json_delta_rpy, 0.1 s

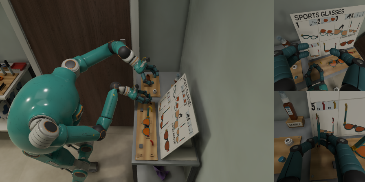R 579 156 72, 91 -5 -40, -7 -100 -1, 0, tips 0 -9 145, 12 8 146, -12 8 146. L 608 117 269, 74 -29 -61, -36 -93 1, 51, tips 0 34 131, 12 -33 132, -12 -34 132. Camera 529 -755 1010, -2 72 -69, 100 1 -2

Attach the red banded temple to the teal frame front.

{"right": {"position": {"x": -10.2, "y": -15.5, "z": 2.8}}}
